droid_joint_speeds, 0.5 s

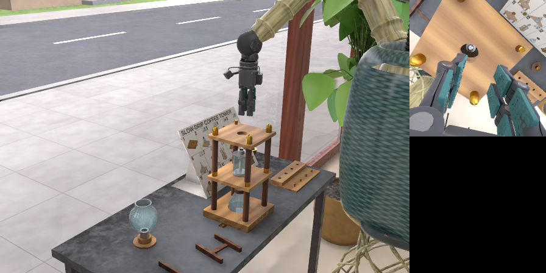R joints 148 25 34 124 -49 -51 39, 579 -113 420, -1 0 -100, 31 -95 0, 42. Torso joints 715. Base. Camera -118 1305 919, 49 -79 -36, -85 -53 1

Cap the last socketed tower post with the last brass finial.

[-0.13, 0.41, -0.12, -0.32, -0.22, -0.29, -0.99, 0.63, 0.000, 0.000, 0.000, 0.000]
